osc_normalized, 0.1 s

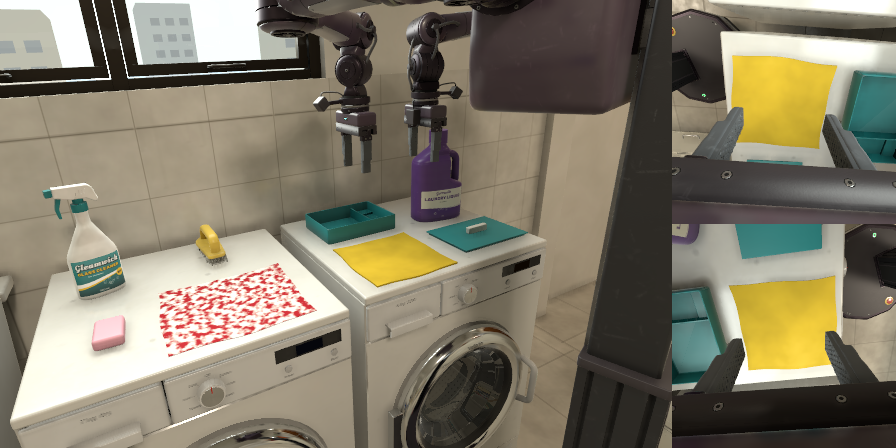R 409 -233 1116, 0 0 -100, -93 36 0, 78. L 478 -53 1117, 0 0 -100, 94 -35 0, 77. Base. Camera -154 675 1335, 65 -67 -35, -73 -68 -5

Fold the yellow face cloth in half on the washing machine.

[-0.002, -0.003, -0.024, 0.000, 0.000, 0.000, -0.42, -0.003, 0.002, -0.023, 0.000, 0.000, 0.000, -0.40, 0.000, 0.000, 0.000]
